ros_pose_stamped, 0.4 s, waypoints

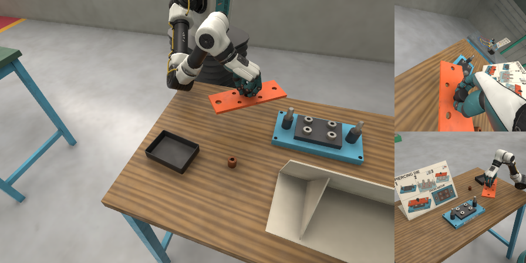R 537 -304 144, 5 1 -100, 81 58 4, 14, tips 15 33 124, 25 64 125, 5 59 125, -10 43 56, -22 42 51. Base. Camera 938 -791 637, -56 38 -74, 63 78 -7
pose: {position: {x: 0.5367, y: -0.3039, z: 0.1436}, orientation: {x: 0.456, y: 0.890, z: 0.015, w: 0.019}}
gripper: {position: 0.0138}
thumb: {thumb_x: 0.0148, thumb_y: 0.0328, thumb_z: 0.1242}
index: {index_x: 0.0245, index_y: 0.0638, index_z: 0.1250}
middle: {middle_x: 0.0054, middle_y: 0.0593, middle_z: 0.1253}
ring: {ring_x: -0.0100, ring_y: 0.0435, ring_z: 0.0556}
little: {little_x: -0.0220, little_y: 0.0423, little_z: 0.0508}
base: {forward: 0.0000, left: 0.0000, turn_left: 0.000}

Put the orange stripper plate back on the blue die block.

pose: {position: {x: 0.6823, y: -0.2220, z: 0.1519}, orientation: {x: 0.633, y: 0.774, z: 0.011, w: 0.019}}
gripper: {position: 0.0000}
thumb: {thumb_x: 0.0167, thumb_y: 0.0532, thumb_z: 0.1165}
index: {index_x: 0.0225, index_y: 0.0534, index_z: 0.1215}
middle: {middle_x: 0.0053, middle_y: 0.0510, middle_z: 0.1214}
ring: {ring_x: -0.0101, ring_y: 0.0437, ring_z: 0.0555}
little: {little_x: -0.0216, little_y: 0.0423, little_z: 0.0507}
